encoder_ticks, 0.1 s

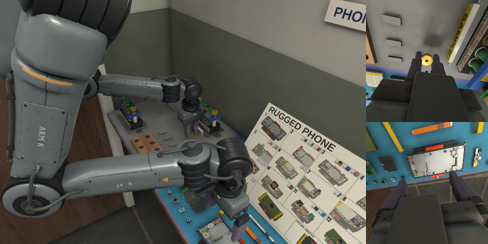R joints -29 -10 17 124 7 -94 -27, 240 -330 926, 0 0 -100, 0 -100 0, 94. L joints 2 -2 -25 83 13 -85 103, 406 85 841, 0 0 -100, 100 0 0, 25. Torso joints 606. Base. Camera -21 -587 1497, 40 69 -60, 86 -51 -2
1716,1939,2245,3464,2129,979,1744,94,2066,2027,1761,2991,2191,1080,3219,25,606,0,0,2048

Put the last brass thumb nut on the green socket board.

1718,1941,2248,3463,2128,978,1742,94,2068,2024,1760,2989,2191,1082,3219,19,606,-15,39,2048
